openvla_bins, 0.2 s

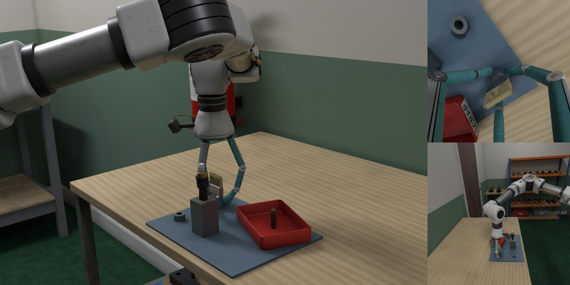R 7 125 1177, 5 96 28, 51 -27 82, 22, tips 0 -18 199, 15 8 199, -14 9 199. Base. Camera 476, -5 -96 -28

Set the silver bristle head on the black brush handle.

128 125 127 128 128 128 11 128 128 128 128 128 128 128 128 128 128 128 128
